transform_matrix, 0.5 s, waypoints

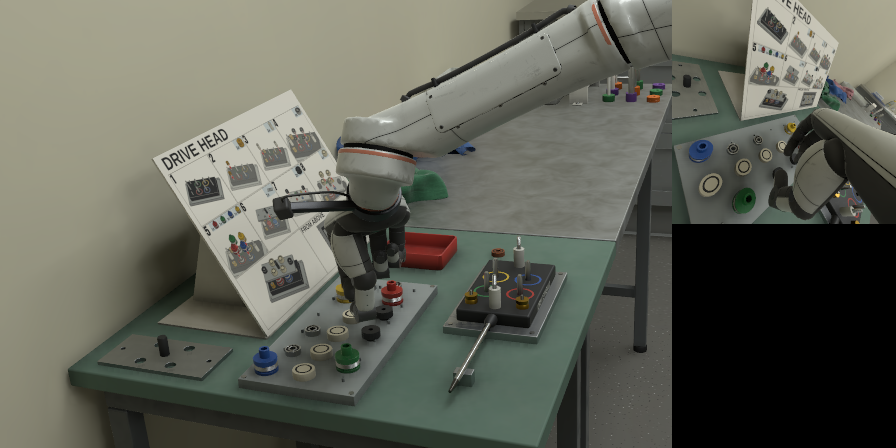R 599 -215 63, 0 -2 -100, 28 -96 1, 15, tips 24 41 155, 24 93 156, 9 62 105, -14 57 94, -30 56 85. Base. Camera 444 875 599, 15 -93 -35, -99 -12 -9
matrix: 0.959 0.282 -0.004 0.599 0.282 -0.959 -0.017 -0.215 -0.009 0.015 -1.000 0.063; gripper: 0.015; thumb: 0.024 0.041 0.155; index: 0.024 0.093 0.156; middle: 0.009 0.062 0.105; ring: -0.014 0.057 0.094; little: -0.030 0.056 0.085
base: 0.000 0.000 0.000

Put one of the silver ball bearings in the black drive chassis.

matrix: 0.992 0.126 -0.001 0.685 0.126 -0.992 -0.013 -0.186 -0.003 0.013 -1.000 0.050; thumb: 0.024 0.040 0.154; index: 0.025 0.092 0.156
